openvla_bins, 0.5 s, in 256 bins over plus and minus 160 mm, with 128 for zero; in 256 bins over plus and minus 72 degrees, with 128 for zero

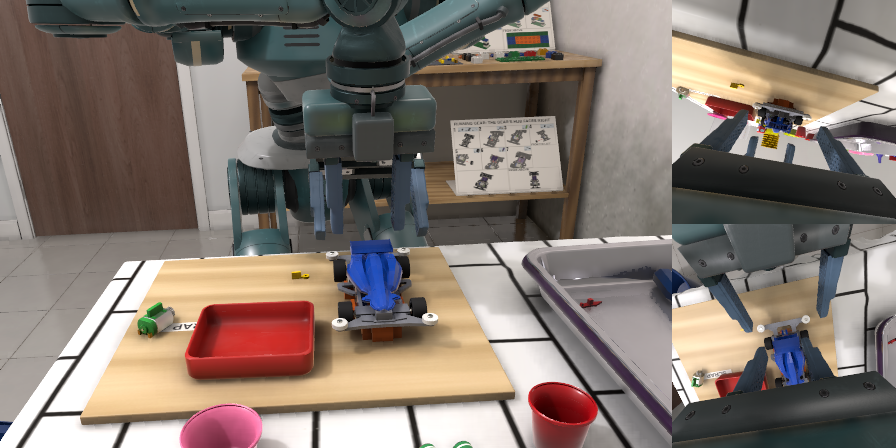R 30 -7 545, 3 86 50, 100 -6 5, 48. L 37 0 597, 5 87 -49, 100 -4 4, 96. Base. Camera 283, -3 -93 -37

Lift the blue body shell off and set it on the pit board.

129 128 128 128 129 129 110 126 131 116 128 128 128 223 128 128 128
